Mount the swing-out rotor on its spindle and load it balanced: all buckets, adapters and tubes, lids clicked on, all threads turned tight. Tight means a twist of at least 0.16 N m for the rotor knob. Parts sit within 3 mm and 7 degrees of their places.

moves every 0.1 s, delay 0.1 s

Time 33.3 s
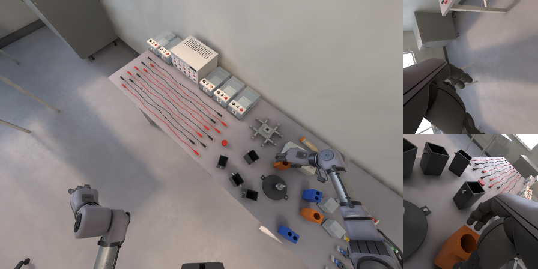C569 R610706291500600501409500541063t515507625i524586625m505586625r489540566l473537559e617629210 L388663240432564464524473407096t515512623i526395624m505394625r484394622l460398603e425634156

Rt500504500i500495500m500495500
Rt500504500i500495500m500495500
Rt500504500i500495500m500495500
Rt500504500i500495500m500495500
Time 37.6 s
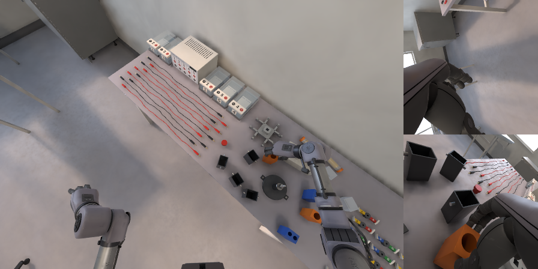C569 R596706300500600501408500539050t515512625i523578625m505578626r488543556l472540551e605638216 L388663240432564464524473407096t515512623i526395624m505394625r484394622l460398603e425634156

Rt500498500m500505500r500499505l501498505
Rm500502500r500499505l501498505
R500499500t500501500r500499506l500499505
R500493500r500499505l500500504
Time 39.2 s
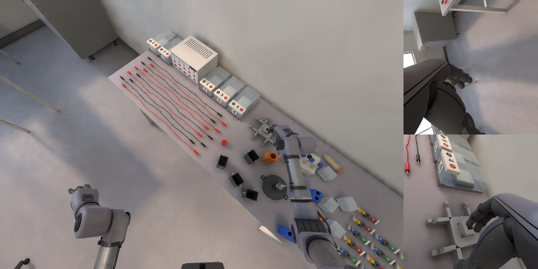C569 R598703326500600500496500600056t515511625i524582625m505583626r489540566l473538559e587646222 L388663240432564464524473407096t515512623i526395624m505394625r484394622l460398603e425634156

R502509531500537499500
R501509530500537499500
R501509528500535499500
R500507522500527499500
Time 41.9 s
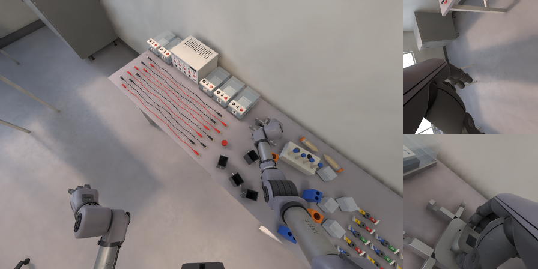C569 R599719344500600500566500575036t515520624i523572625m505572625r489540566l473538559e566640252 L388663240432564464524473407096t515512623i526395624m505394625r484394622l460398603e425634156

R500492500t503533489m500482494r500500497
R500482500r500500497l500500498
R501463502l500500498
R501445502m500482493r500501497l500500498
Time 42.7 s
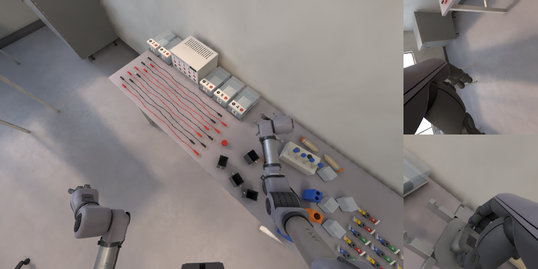C569 R599694340500600501566499575034t515522624i523571625m505570626r488541558l473538553e569645241 L388663240432564464524473407096t515512623i526395624m505394625r484394622l460398603e425634156

R501477440r500501499l500501498
R501486435
R502490434
R502491433500501500500
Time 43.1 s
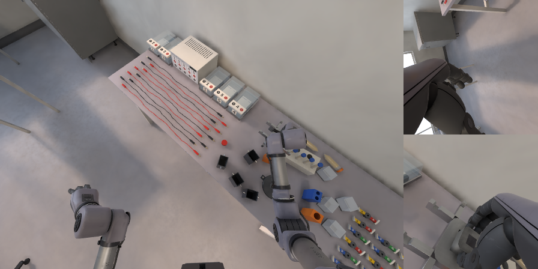C569 R599683317500600500566500575034t515522624i523571625m505570626r488542556l472540551e575650219 L388663240432564464524473407096t515512623i526395624m505394625r484394622l460398603e425634156

R502492434
R502492434499501500500
R502491435499501500500
R502492434
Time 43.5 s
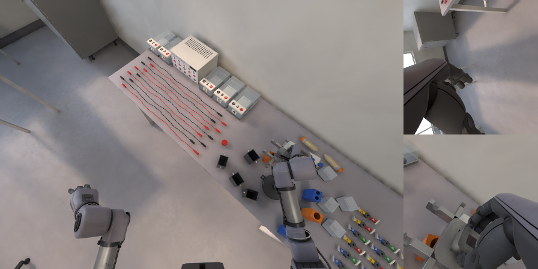C569 R600680290500600500567500574034t515522624i523571625m505570626r488543556l472540551e584646191 L388663240432564463524473407096t515512623i526395624m505394625r484394622l460398603e425634156

R502498439
R501505449500501501500
R500511469
R500514486
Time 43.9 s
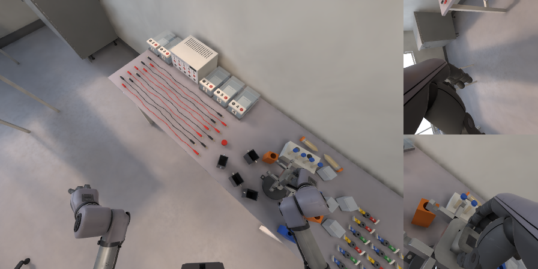C569 R600680265500600500568500573034t514522624i523571625m505570626r488543556l472540551e594631165 L388663240432564463524473407096t515512623i526395624m505394625r484394622l460398603e425634156

R501509498
hold
R501499500
hold
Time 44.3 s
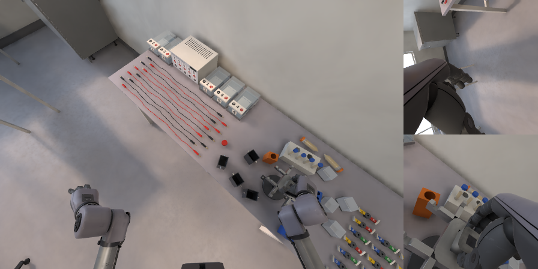C569 R600685261499600500568500573034t514521624i523570625m505570626r488543556l472540551e593629162 L388663240432564464524473407096t515512623i526395624m505394625r484394622l460398603e425634156

R500499501
R501502502499500498500
R500508502498500497500
R499515502
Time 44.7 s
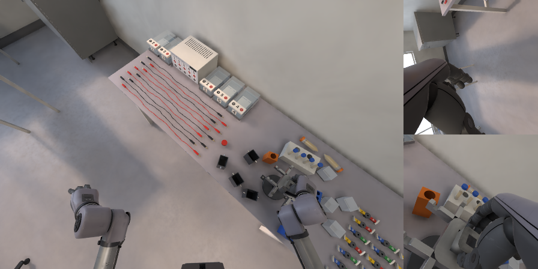C569 R601685262500600500568500573034t514521624i523570625m505570626r488543556l472540551e591630162 L388663240432564464524473407096t515512623i526395624m505394625r484394622l460398603e425634156

R500519500
R501517500
R501514500
R500514501
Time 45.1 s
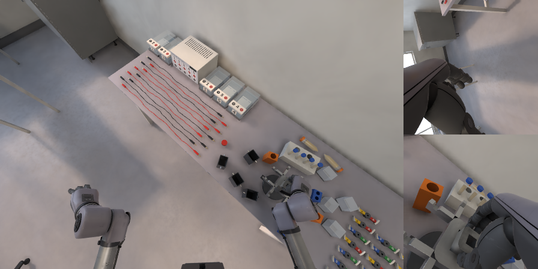C569 R601693262502600498568500573034t514521624i523570625m505570626r488543556l472540551e585634163 L388663240432564464524473407096t515512623i526395624m505394625r484394622l460398603e425634156

R500515500
R500514500t505533489i499484496l500501500
R500512500
R500507500
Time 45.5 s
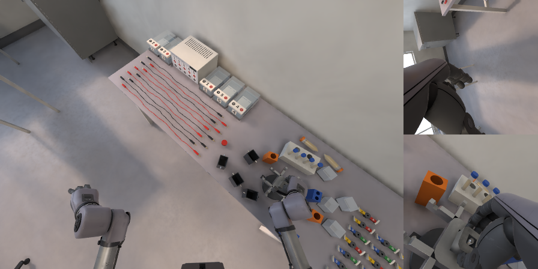C569 R600700262502600498568500573034t515522624i523571625m505570626r488543556l472540551e582636164 L388663240432564464524473407096t515512623i526395624m505394625r484394622l460398603e425634156

R500501500
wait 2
R500502499t501518496i499492498m500491497
Rt499500500i500499500m500499500
Rt500499500i500501500m500501500
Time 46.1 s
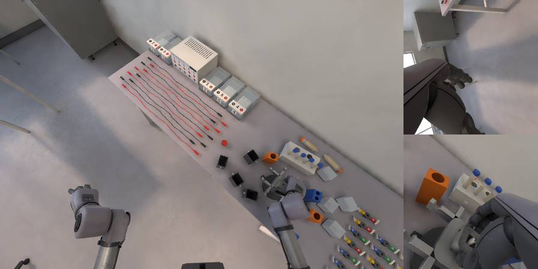C569 R600702262502600499568500573034t515521624i523571625m505570626r488543556l472540551e581636164 L388663240432564464524473407096t515512623i526395624m505394625r484394622l460398603e425634156

R500502499
Rt501500500i500501500m500501500
Ri500501500m500501500
Rt500495500i500505500m500505500
Rt500493499i501507500m500508499r500498505l500499504
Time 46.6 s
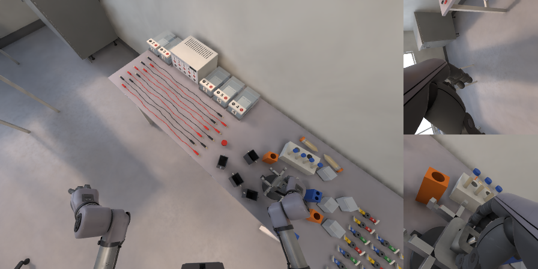C569 R601702262502600498568500573039t516519624i523573625m505573626r488543556l472540551e581636164 L388663240432564464524473407096t515512623i526395624m505394625r484394622l460398603e425634156

Rr500499505
Rt499498500i500502500m500502500r500499505l500499504
R500496501t499502500i500501500r500499505l500499504
R499488501500499500500r500499505l500499504
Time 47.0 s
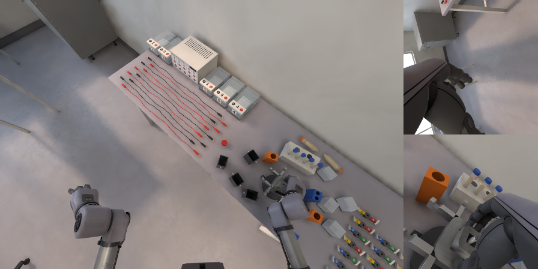C569 R601702262502600498568500573052t515513624i523579625m505580625r488541561l472539555e581636164 L388663240432564464524473407096t515512623i526395624m505394625r484394622l460398603e425634156

R492481508500493500500t500501500i500499500l500499504
R480478519500484500500i500499500l500499502
R466485532500474500500
R456497542500466501500
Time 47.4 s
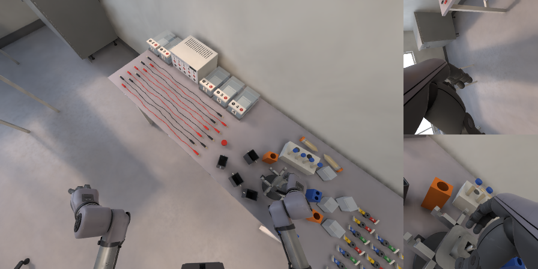C569 R597696265502600498560500580049t515514624i523579625m505579625r489540566l473538559e580637165 L388663240432564464524473407096t515512623i526395624m505394625r484394622l460398603e425634156

R451506546500461501500
R451509547500461501500
R451509546500461501500
R450509547500461501500
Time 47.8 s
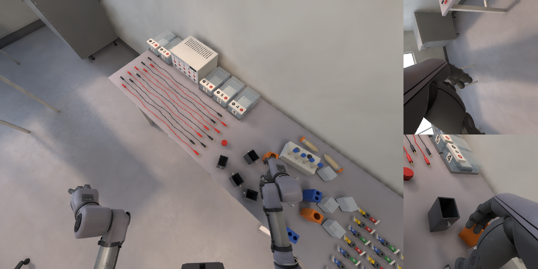C569 R578696283503600499512501599049t515514624i523579625m505579625r489540566l473538559e567646179 L388663240432564464524473407096t515512623i526395624m505394625r484394622l460398603e425634156

R450509547500460501500
R449510548499459502500
R450510547499460502500
R451509547500461502500
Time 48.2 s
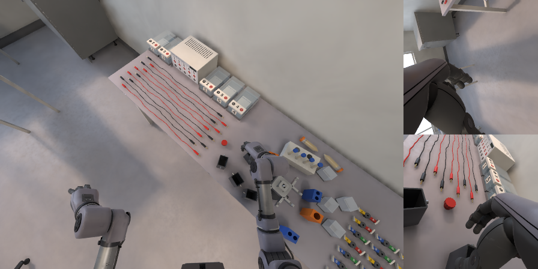C569 R557700303502600500457501590049t515514624i523579625m505579625r489540566l473538559e558652202 L388663240432564464524473407096t515512623i526395624m505394625r484394622l460398603e425634156

R453511543500463501500
R458515539500467501500
R470519528499476501500
R486520514500488501500
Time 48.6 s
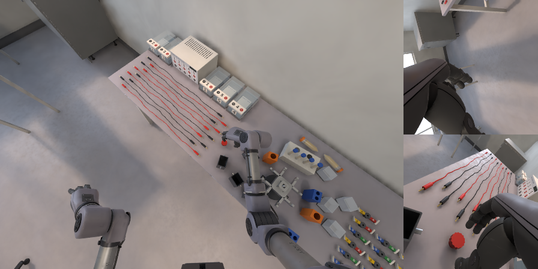C569 R537705321501600500417501556049t515514624i523579625m505579625r489540566l473538559e551649230 L388663240432564464524473407096t515512623i526395624m505394625r484394622l460398603e425634156

R496516503500496500500
R500509499
hold
hold
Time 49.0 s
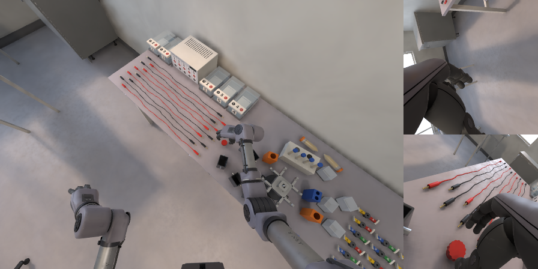C569 R533711324500600499411501546049t515514624i523579625m505579625r489540566l473538559e550647238 L388663240432564464524473407096t515512623i526395624m505394625r484394622l460398603e425634156

hold
R501506499
R501512500
R501519500
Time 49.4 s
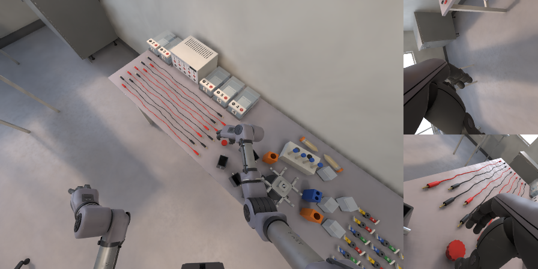C569 R534712324500600500412501547049t515514624i523579625m505579625r489540566l473538559e550647238 L388663240432564464524473407096t515512623i526395624m505394625r484394622l460398603e425634156

R501523500
R501521499
R500515499t500502500i500498500m500498500
R500507500t500505500i500495500m500495500
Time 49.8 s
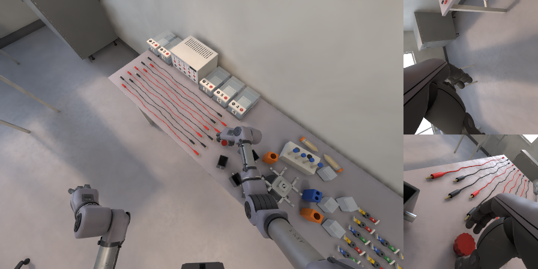C569 R534721324500600499412501547049t515514624i523579625m505579625r489540566l473538559e551646240 L388663240432564464524473407096t515512623i526395624m505394625r484394622l460398603e425634156

Rm500495500
R500500500t500504500i500495500m500495500
Rt500503500i500495500m500495500
Rt500503500i500496500m500495500
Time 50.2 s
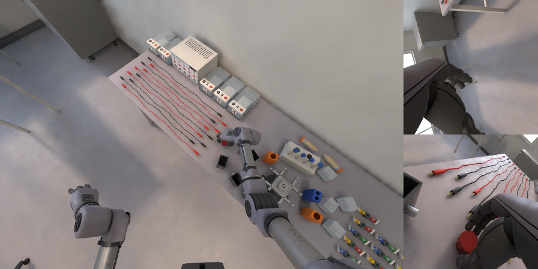C569 R534723324500600500412501547039t515519624i523573625m505573625r489540566l473538559e551646241 L388663240432564464524473407096t515512623i526395624m505394625r484394622l460398603e425634156

Rt500503500i500495500m500495500
Rt500504500i500495500m500495500
Rt500500501i500495500m500494499
Rt500503500i500499500m500498499
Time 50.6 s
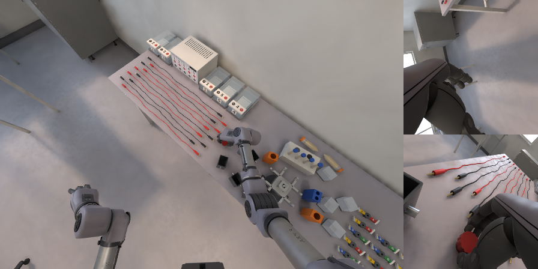C569 R534723324501600500412501547032t515521624i522569625m505568626r489540566l473538559e551646241 L388663240432564464524473407096t515512623i526395624m505394625r484394622l460398603e425634156

Rt501513498i500496499m500496498r500500498l500500498
Rt502522495i500493498m500493497r500500497
R500499500t502522494i499491497m500491496r500500497l500500497
R500493500t502522494i499488497m500488496r500500497
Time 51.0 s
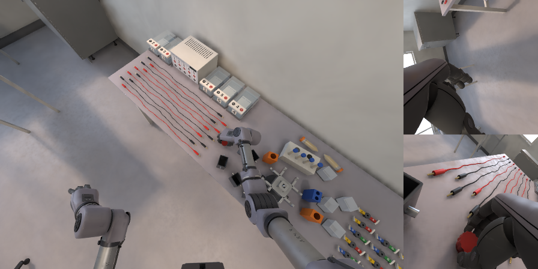C569 R534723324501600500412501547029t515523624i522567625m505567625r489540564l473538558e551646241 L388663240432564464524473407096t515512623i526395624m505394625r484394622l460398603e425634156

R501484499r500500497l500500498
R506469494501497501500r500500497l500500498
R514460487500493501500m500488496r500500497l500500498
R527460476500488500500
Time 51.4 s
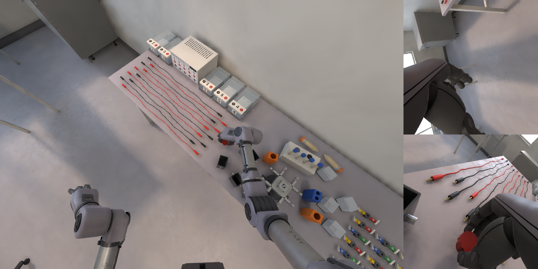C569 R535716323500600500411500546028t515524624i522567626m505567625r489540560l473538555e551647238 L388663240432564464524473407096t515512623i526395624m505394625r484394622l460398603e425634156

R537469467500484500500r500501497l500501498
R543476459499481500500
R547480457499479500500
R546482457499479500500r500502499l500501498
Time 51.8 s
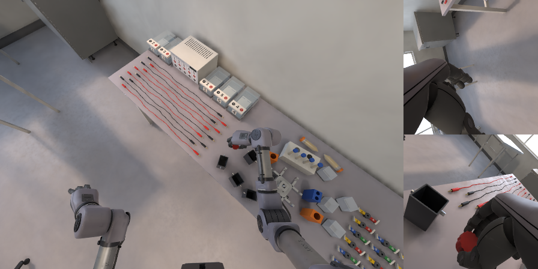C569 R548702311500600501404500526028t515523624i522567626m505566626r488541557l473539553e564650228 L388663240432564464524473407096t515512623i526395624m505394625r484394622l460398603e425634156

R546483457499479500500
R547483456499479500500
R547483457499479500500
R547482457499479500500
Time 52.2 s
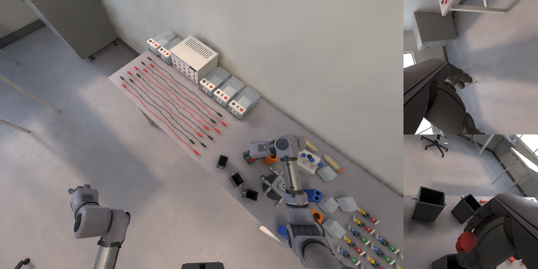C569 R567695293501600501400501497028t515523624i522567626m505566626r488543556l472539551e587647217 L388663240432564464524473407096t515512623i526395624m505394625r484394622l460398603e425634156

R547482456499479501500
R548482456499479501500
R547483457499479500500
R542489461499481500500
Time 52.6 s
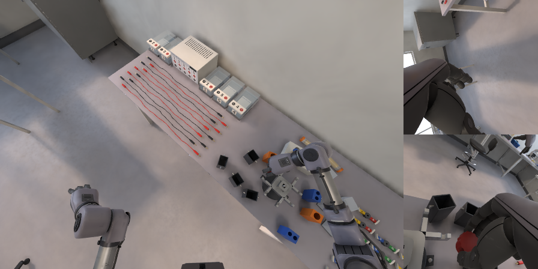C569 R586687275500600501405501468028t515523624i522567626m505566626r488543556l472539551e613632207 L388663240432564464524473407096t515512623i526395624m505394625r484394622l460398603e425634156

R536497466499484501500
R523508479500491501500
R510513491500496500500
R501511498
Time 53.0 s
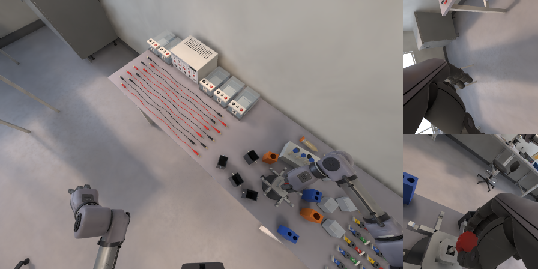C569 R600686262500600501415500448028t515523624i522567626m505566626r488543556l472539551e629614202 L388663240432564464524473407096t515512623i526395624m505394625r484394622l460398603e425634156

hold
hold
hold
R500502500
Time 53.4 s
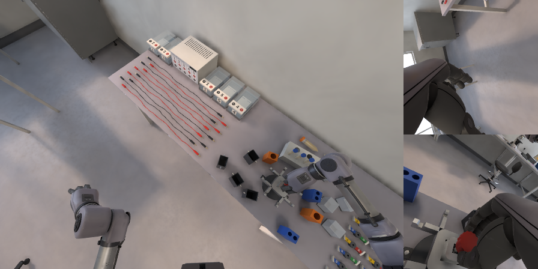C569 R601689261500600500415500447028t515523624i522567626m505566626r488543556l472539551e626617201 L388663240432564464524473407096t515512623i526395624m505394625r484394622l460398603e425634156

R500505500
R500507500
R499507500
R500507500
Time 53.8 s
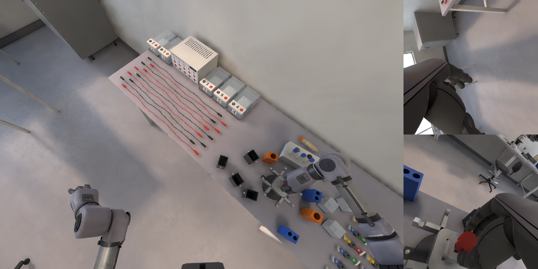C569 R601690261500600500415500447028t515523624i522567626m505566626r488543556l472539551e625619201 L388663240432564464524473407096t515512623i526395624m505394625r484394622l460398603e425634156

R500506500500503500500
R500504500500517500500
R501501500500533499500
R501499500500542500500
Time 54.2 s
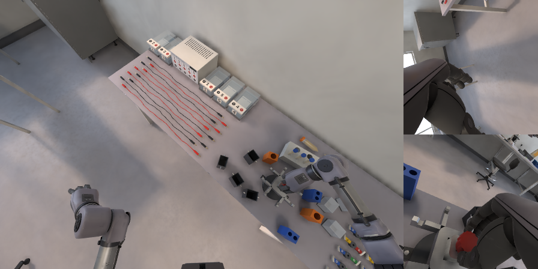C569 R600693261500600500411500455028t515523624i522567626m505566626r488543556l472539551e625619200 L388663240432564464524473407096t515512623i526395624m505394625r484394622l460398603e425634156

R501499500500542500500t501517496i499491498m500491497l500501500
R501499500500527500500t501506499i500497499m500497499
Rt501500500i500500499m500499500l500499500
Rt501499500i500500499m500499500l500499500
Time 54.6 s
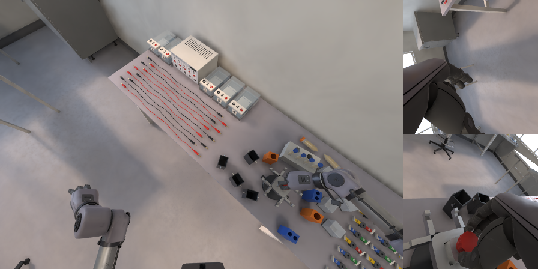C569 R600693261501600499400501505029t514524624i522568626m505568626r488543556l472540551e636600197 L388663240432564464524473407096t515512623i526395624m505394625r484394622l460398603e425634156

Rt501499500i500501500m500500499
R501500500t501499500m500500499
Rt501497500i500502500m500502499
Rt500494500i501507500m500507499r500499503l500499502
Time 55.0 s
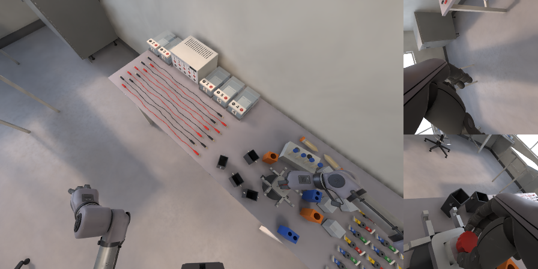C569 R601693261500600500400500507033t515522624i523570626m505570626r488543556l472539551e636599197 L388663240432564464524473407096t515512623i526395624m505394625r484394622l460398603e425634156

Rt500492500i501511500m500512499r500499505l500499504
Rt500490500i501511500m500512500r500499505l500499505
Rt500494500i501506500m500506500r500499505l500499505
Rt500498500r500499505l500499504
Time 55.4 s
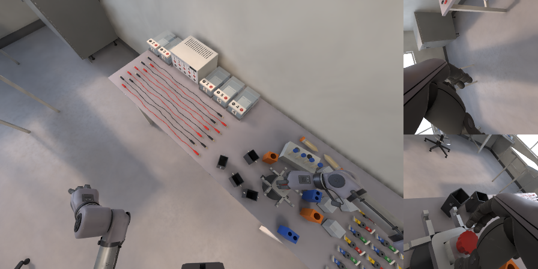C569 R601693261500600500400501507055t515512625i524581626m505582625r488542561l473538555e636599197 L388663240432564464524473407096t515512623i526395624m505394625r484394622l460398603e425634156

R498501498500500499500r500499504l500500503
R489505491500496491500
R479508486500491483500
R476506488500490486500
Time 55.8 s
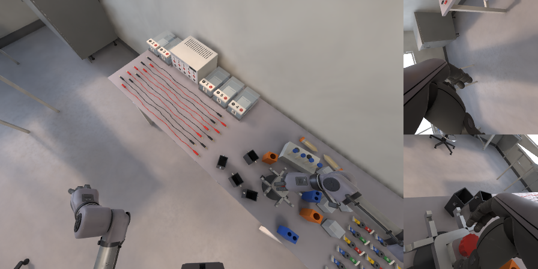C569 R598694259509600500400509502056t515511624i524582626m505583625r489541566l473538559e635601195 L388664240432564464524473407096t515512623i526395624m505394625r484394622l460398603e425634156

R480502494500490494500
R484499498500489499500
R484499500500489500500t498505500
R486499505501489500500t496507500
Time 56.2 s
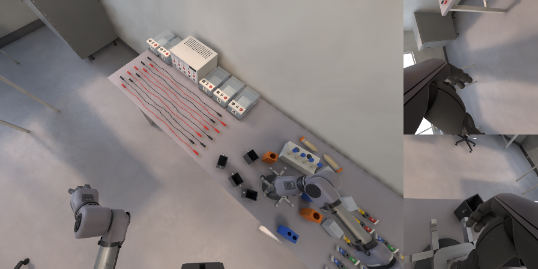C569 R591695256517598501402517488060t519507625i524582626m505583625r489541566l473538559e624617187 L388663240432564464524473407096t515512623i526395624m505394625r484394622l460398603e425634156

R490499510501488500500t494507499
R495499515500487500500t491505499
R500500516500487500500t489500499
R508501514500488500500t490494500
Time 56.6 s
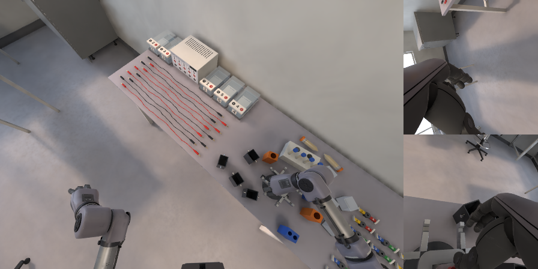C569 R587695259517598505405518473046t518521623i524582626m505583625r489541566l473538559e616626188 L388663240432563464524473407096t515512623i526395624m505394625r484394622l460398603e425634156

R514501509500488500500t494490500
R517501503500488500500t497487501
R517500498499489500500t501487501
R517500493499489500500t504491501
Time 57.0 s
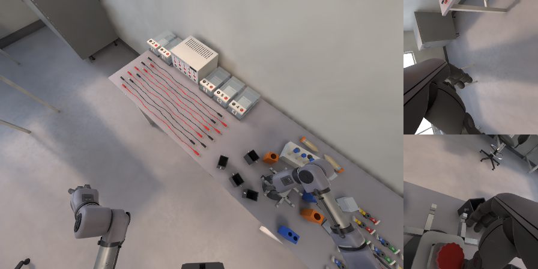C569 R592695262516598508411518458054t507514624i524582626m505583625r489541566l473538559e614629193 L388663240432564464524473407096t515512623i526395624m505394625r484394622l460398603e425634156

R515500489500490500500t506494501
R510501485500494500500t506498500
R504501484t506502500
R498500484t505504500
